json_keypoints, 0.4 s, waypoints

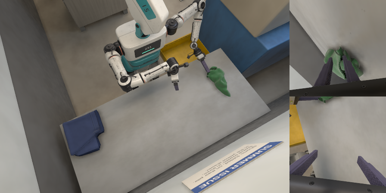R 403 106 1054, 9 23 -97, 92 -40 -1, 128. L 378 483 856, 87 18 -47, -50 37 -78, 32. Base. Camera 770 -307 2154, -31 13 -94, 44 90 -2
{"right": {"points": [391.8, 78.5, 1170.2, 335.2, 135.5, 1054.3, 470.8, 76.1, 1053.5]}, "left": {"points": [273.7, 461.9, 912.0, 364.6, 493.1, 835.5, 390.5, 473.8, 876.1]}, "base": [0.0, 0.0, 0.000]}

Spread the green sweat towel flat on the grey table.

{"right": {"points": [391.3, 79.1, 1170.3, 335.0, 136.0, 1054.2, 470.6, 76.7, 1053.7]}, "left": {"points": [288.8, 465.6, 903.8, 379.8, 496.7, 827.5, 405.7, 477.5, 868.1]}, "base": [-0.3, 0.0, 0.000]}
